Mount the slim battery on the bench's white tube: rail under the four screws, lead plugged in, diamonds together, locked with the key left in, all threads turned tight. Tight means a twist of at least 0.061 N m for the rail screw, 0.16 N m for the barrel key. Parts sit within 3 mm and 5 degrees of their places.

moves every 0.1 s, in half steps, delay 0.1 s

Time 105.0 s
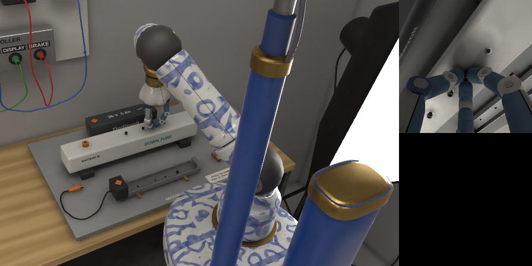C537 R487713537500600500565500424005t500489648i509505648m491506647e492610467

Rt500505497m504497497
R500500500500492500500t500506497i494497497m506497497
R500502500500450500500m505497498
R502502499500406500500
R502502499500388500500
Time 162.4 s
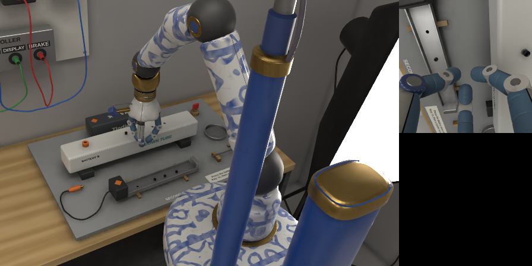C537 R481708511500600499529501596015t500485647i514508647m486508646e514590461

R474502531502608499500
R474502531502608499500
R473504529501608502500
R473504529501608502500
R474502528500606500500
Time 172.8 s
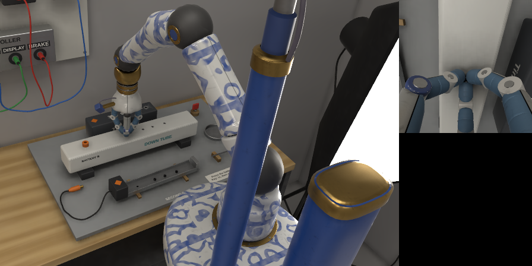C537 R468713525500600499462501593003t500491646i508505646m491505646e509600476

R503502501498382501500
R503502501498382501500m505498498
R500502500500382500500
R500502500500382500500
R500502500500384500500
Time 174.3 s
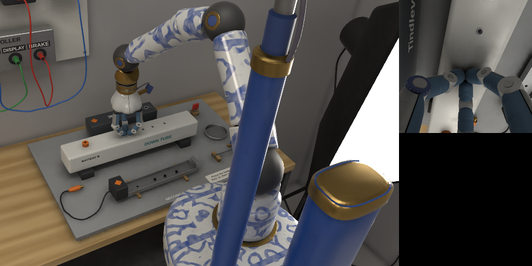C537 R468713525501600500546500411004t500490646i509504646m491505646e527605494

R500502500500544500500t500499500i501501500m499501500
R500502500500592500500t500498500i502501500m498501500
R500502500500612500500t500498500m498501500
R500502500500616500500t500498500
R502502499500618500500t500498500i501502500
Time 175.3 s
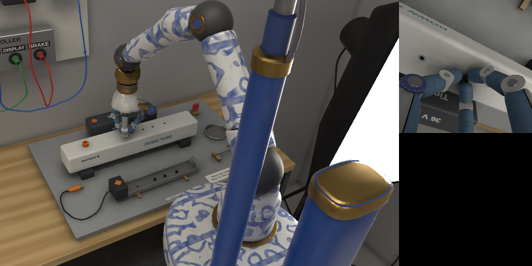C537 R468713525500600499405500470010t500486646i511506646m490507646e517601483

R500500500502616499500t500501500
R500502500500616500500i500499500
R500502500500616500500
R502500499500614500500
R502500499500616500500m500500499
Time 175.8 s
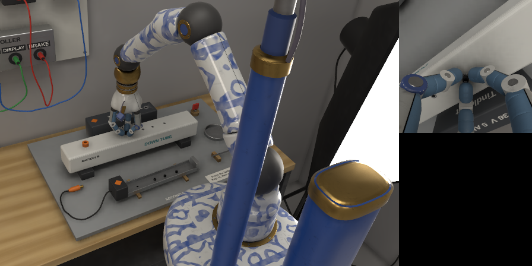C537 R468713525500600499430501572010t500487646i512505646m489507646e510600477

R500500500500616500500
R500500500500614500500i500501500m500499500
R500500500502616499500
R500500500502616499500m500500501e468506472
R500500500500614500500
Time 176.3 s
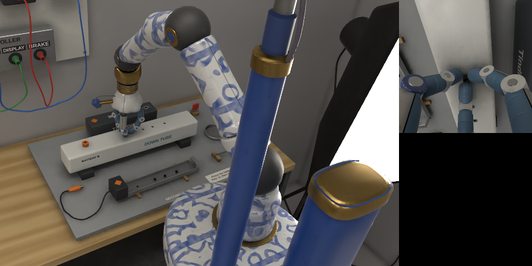C537 R468713525500600499533501594010t500487646i512506646m489506646e503602471

R500500500500614500500
R500500500502616499500
R500500500502616499500m499500500
R500500500500616500500t500502501i498500501m501499501
R500500500500614500500t500504501i497499501m503498501
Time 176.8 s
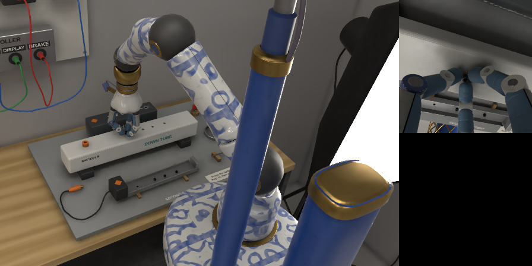C537 R468713525500600500599500513009t500487646i511506646m489507646e496604464

R500502500502606499500t500504500i496498500
R500502500502568499500t500501500i495497500m505497500
R500502500500524500500t500503498i497498498m502498498
Rt500505498i494497497m504496497
hold
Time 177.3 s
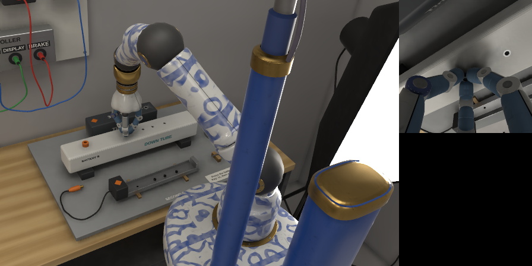C537 R468713525500600500588500452004t500489647i509505647m492506647e493606461

R502502499500490500500i495498497
R503502501500450500500
R503502501500406500500t500504498
R502502499500386500500
R502502499500382500500
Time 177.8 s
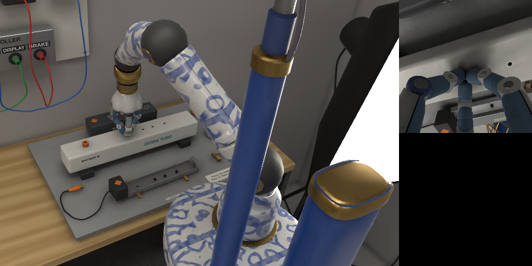C537 R468713525500600500600500497003t500490647i508505646m491504647e497604465

R502502499500382500500i497496498m505498497
R502502499500382500500
R502502499500382500500
R502502499499384498500
R501502502499382498500
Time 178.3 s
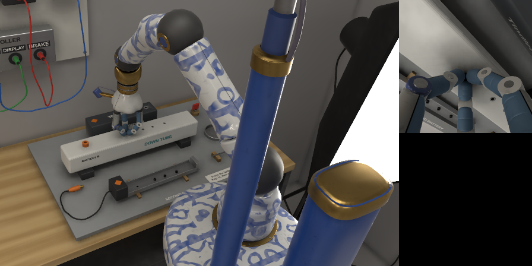C537 R468713525499600500557500582003t500490647i509505647m492504646e503601470

R500502500498382501500e521498521
R502502499498382501500
R502502499500382500500
R500502500500382500500m505499498
R500502500500382500500
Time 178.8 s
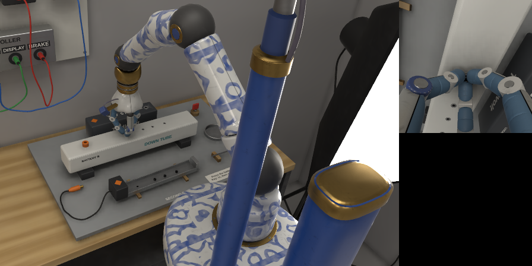C537 R468713525500600499443500582003t500491646i509506647m492505646e510600477

R502502499500382500500i496495497
R502502499500382500500m505498498
R500502500500382500500
R500502500499382498500
R502502499499382498500
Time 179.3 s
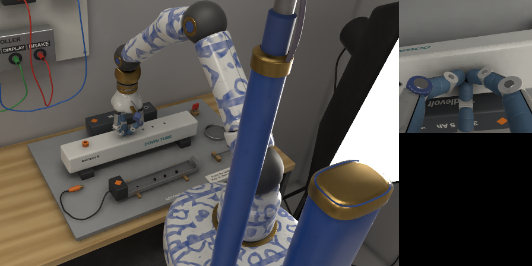C537 R468713525500600499401500486003t500491646i509505646m492505647e516601483

R502502499500382500500
R502502499500382500500
R502502499500384500500
R502502499500382500500i496497498
R502502499500382500500
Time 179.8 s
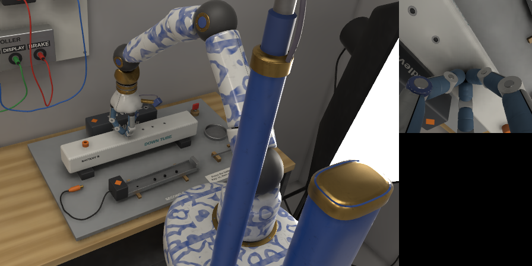C537 R468713525501600500458500409003t500490647i508504646m491505647e522602488

R502502499499382498500
R500502500499392498500t500503499i498498499m505499498
R500500500498432501500t500501500i499499500m502500500
R502500499500482500500t500499500i501500500m499500500
R502502499500542500500i501501500m499500500
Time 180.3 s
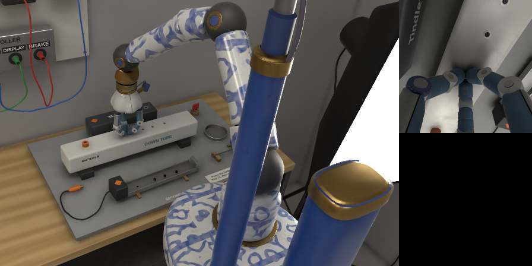C537 R468713525501600500549500413004t500490647i509505647m491505647e528605494

R500502500500592500500t500498500i502501500m498501500
R501500502500614500500t500498500i502502500m497502500
R501500502500616500500t500497500i502501500
R500500500500616500500
R500500500500616500500t500498500m498501500
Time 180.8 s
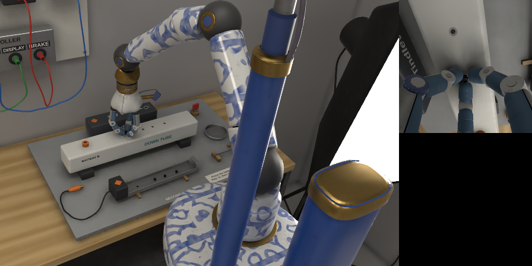C537 R468713525500600499463499407010t500487647i511506646m489507647e522602488

R500500500500616500500m499500500
R501500502502616499500
R500500500500614500500
R500500500500614500500
R500500500500616500500
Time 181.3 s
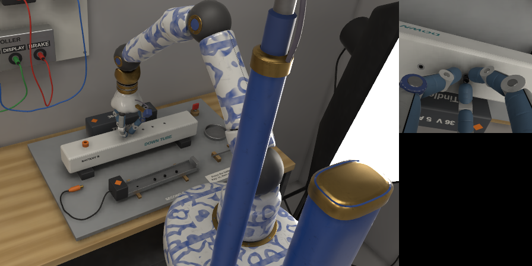C537 R468713525500600499402500481012t500486647i512506647m488507647e517601483

R500500500500616500500t500501500
R502500499500616500500
R500500500500616500500
R500500500500614500500
R500500500500614500500e471502473
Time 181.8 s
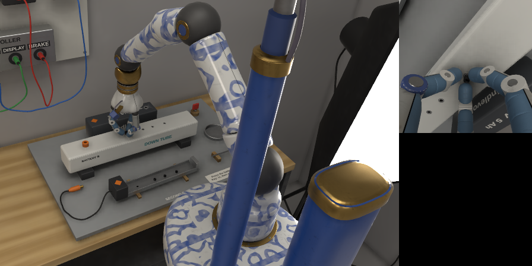C537 R468713525500600499448500585011t500487647i512506647m488507647e509600476

R500500500500616500500
R500500500500616500500t500499500
R502500499500614500500
R502500499500614500500
R500500500500616500500
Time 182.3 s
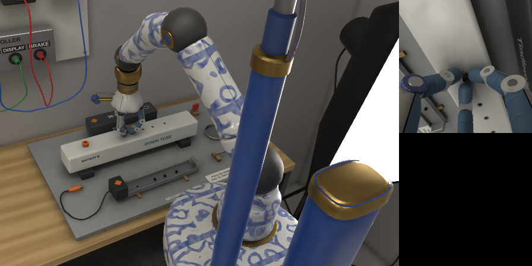C537 R468713525499600499543501590012t500486647i512506647m488507647e503601471

R500500500500616500500
R500500500502616499500
R500500500502614499500t500503500i498499500m502499500
R500500500500616500500t500505500i496498500m504498500
R500500500500608500500t500505500i496498500m504498500
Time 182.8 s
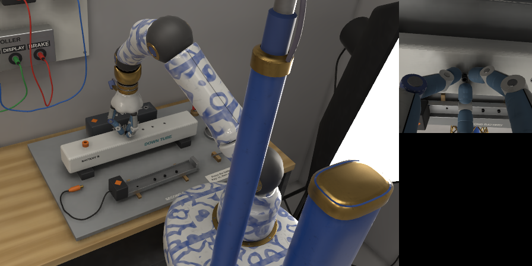C537 R468713525500600500600500502011t500486647i511506647m488507647e496604464

R500500500500566500500t500501500i495498500m505497500
Rt500499500i499500500m505497500
Rt500504498i496498498m503498498
Rt500506497i495497496m504498496
R500502500500492500500i495497497
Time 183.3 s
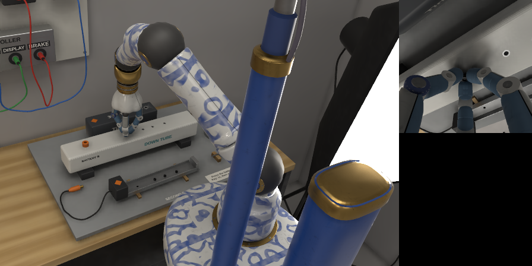C537 R468713525500600500588500452005t500489647i509505647m492505647e493606461

R500500500500452500500t500505498m503497498
R501500502500406500500i496498498
R501500502500388500500t500504499
R500502500500384500500
R500502500500384500500t500504498i497496498m506499497
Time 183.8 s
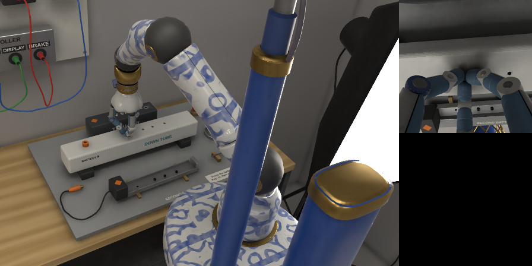C537 R468713525500600500598500520004t500490647i507505646m490504647e498603466

R502502499500384500500
R502502499500386500500
R503502501500384500500
R503502501499384498500
R500502500499386498500
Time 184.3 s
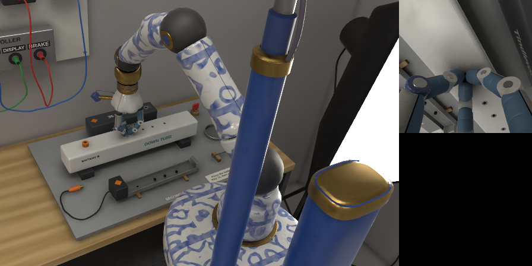C537 R468713525499600500526500597003t500490647i508505647m492505646e506601473

R500502500498384501500m503499498
R503502501498384501500e521500521
R503502501500386500500
R502502499500386500500
R503502501499384498500
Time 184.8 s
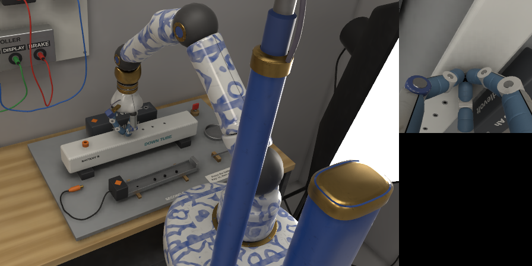C537 R468713525499600499426500567004t500490646i508505647m492505646e512600478

R501502502499384498500
R500502500500386500500
R503502501500386500500
R503502501500384500500i496495497m504499499
R500502500500384500500
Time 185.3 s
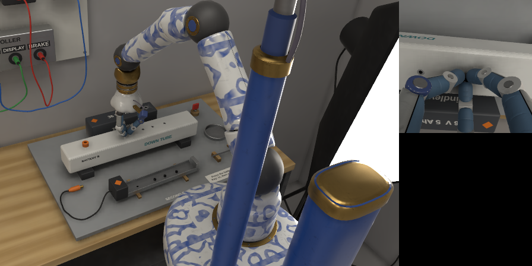C537 R468713525500600499407500464004t500490646i508505647m491505646e518601485

R501502502500384500500
R501502502500384500500
R500502500500386500500
R502502499500386500500
R502502499500384500500
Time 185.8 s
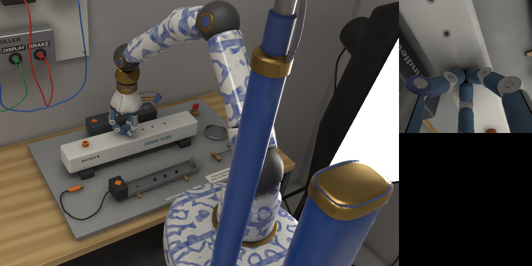C537 R468713525500600500491500400004t500491646i509505646m492506646e525603491

R500502500500392500500t500502499i496497498m503498498
R501502502500434500500t500501500i499499500m501499500
R501502502500486500500t500499500i501501500m500501500
R502502499499546498500m499501500
R502502499499594498500t500498500i502501500
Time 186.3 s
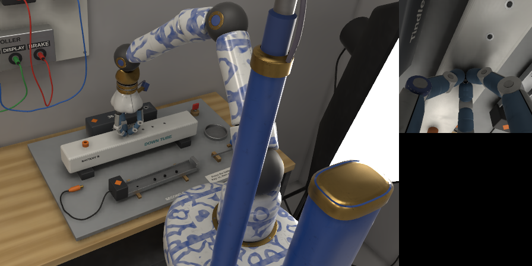C537 R468713525500600500545500411006t500490646i509505647m491506647e527604493

R500502500500614500500t500498500i502501500m498501500
R500500500500618500500t500498500i502501500
R500500500500616500500m498500500
R500500500500616500500m498500500
R500500500500616500500
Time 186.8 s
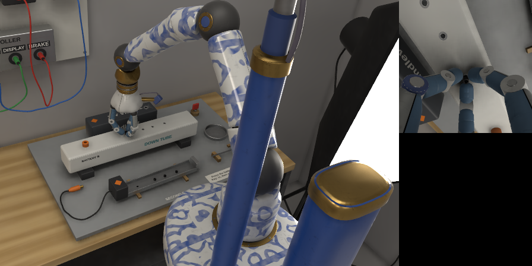C537 R468713525500600499443500418010t500487646i511506646m489508646e521602487

R500500500500616500500
R500500500499614498500m501500500
R500500500499614498500
R500500500500616500500
R500500500500616500500
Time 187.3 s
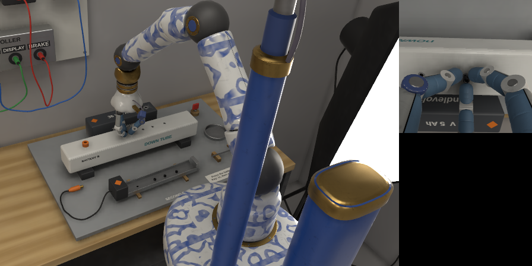C537 R468713525500600499401500514010t500487646i512506646m489508646e514601481

R500500500500616500500
R500500500502614499500m499500500
R502500499502614499500e471500473
R502500499500616500500
R500500500500616500500
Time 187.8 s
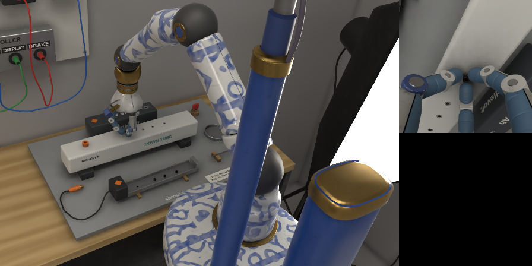C537 R468713525500600499468501595011t500487646i512506646m488508646e507601475

R500500500500614500500i501501500
R500500500500616500500
R500500500500616500500t500499500
R500500500500616500500
R500500500502614499500
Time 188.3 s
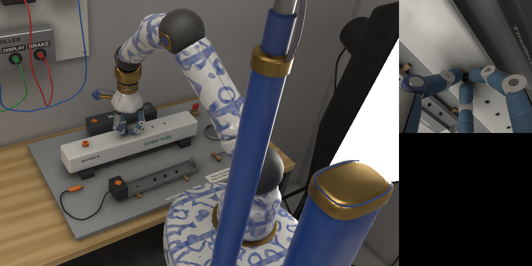C537 R468713525499600499570501571012t500487646i512507646m488508646e501602469

R500500500502614499500
R500500500500616500500t500502500i498499500m501498500
R502500499500616500500t500504500i496498500m503497500
R500500500500606500500t500504500
R500500500500566500500i496498500m504498500
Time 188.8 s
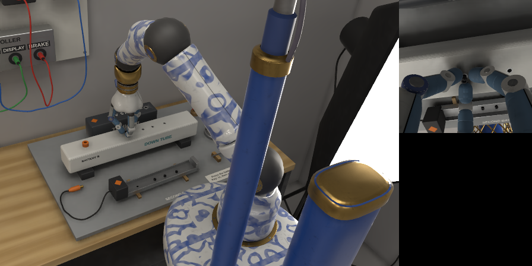C537 R468713525500600500595500470007t500488647i510506646m490506646e494606462

Rt500499500i496498500m502499500
Rt500502499i498499499m502498499
Rt500505498i496498497m505497497
R500502500500492500500t500506497m506496496
R500500500500452500500t500506497i495497496m506496496
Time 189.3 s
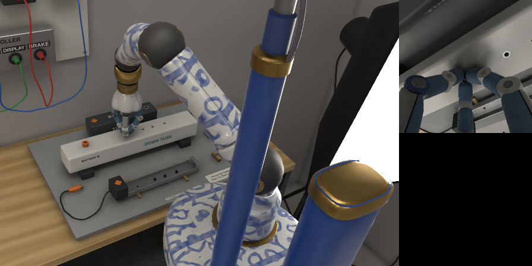C537 R468713525500600500588500453004t500489647i508505646m491505647e493606462

R502500499500410500500
R502500499500392500500i494497497e520488516
R502500499500388500500i495497498
R500500500500388500500
R501500502500388500500
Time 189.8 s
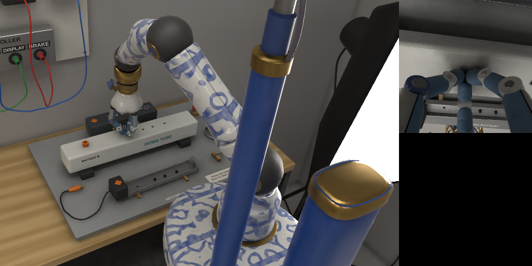C537 R468713525500600500592500538003t500490646i508505646m491504646e499603467

R500500500500386500500i495495497m506498498
R502500499500388500500
R502500499500388500500
R502500499498388501500
R500500500498388501500
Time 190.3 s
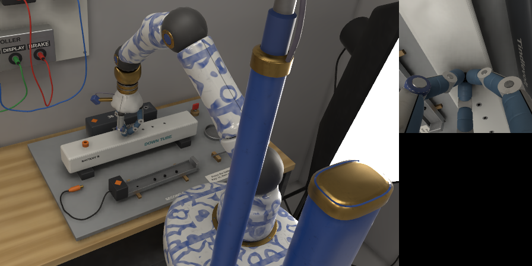C537 R468713525500600500521500598003t500490646i508505646m492504646e505601472

R500500500500388500500
R502500499500388500500
R502500499500388500500
R501500502499388498500
R500500500499388498500i495494496m506498496
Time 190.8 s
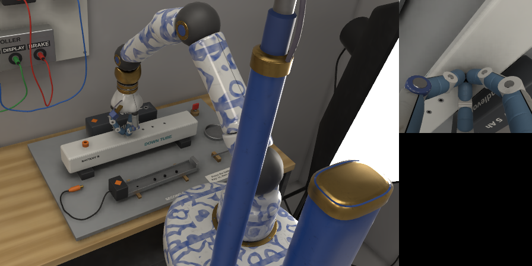C537 R468713525500600499417500556003t500491646i509505646m492504646e513600479

R500502500500388500500
R502502499500388500500
R502500499500388500500
R500500500500388500500
R500500500500388500500i493497496m505496497
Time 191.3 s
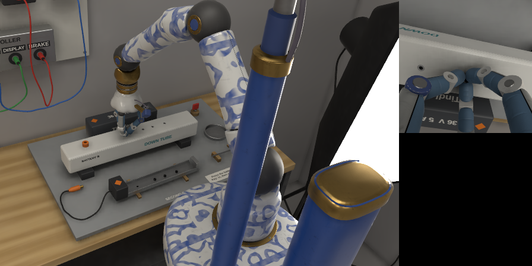C537 R468713525500600500411500454003t500491646i509503646m492506646e519601485

R500500500499388498500
R500500500499388498500
R500500500498388501500
R502500499498388501500
R502500499500394500500e519506517
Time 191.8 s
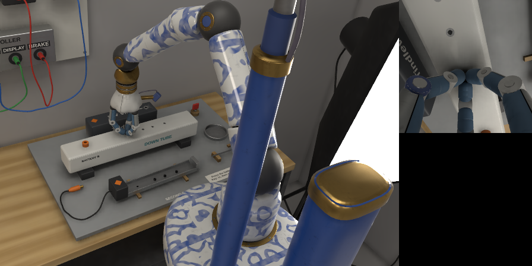C537 R468713525501600500498500400003t500491646i508504645m491505646e526604492

R500500500500422500500
R500498500500452500500i494497497
R500494500500474500500
R500490500500486500500t500503499i495498498m505497498
R500488500501492502500t500502499i496498498m504498498
